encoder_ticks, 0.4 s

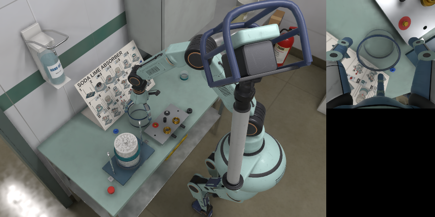R joints -17 28 99 -4 44 -87, 468 151 94, 0 0 -100, -29 96 0, 136, tips 0 -76 147, 66 38 147, -66 38 147. Torso joints 247. Base. Camera -167 767 1283, 37 -47 -80, -78 -62 0
1852,2366,3178,2007,2548,1053,136,0,-76,147,66,38,147,-66,38,147,247,0,0,2048

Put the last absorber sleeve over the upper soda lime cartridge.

1851,2370,3173,2004,2547,1056,136,0,-76,147,66,38,147,-66,38,147,247,0,0,2048
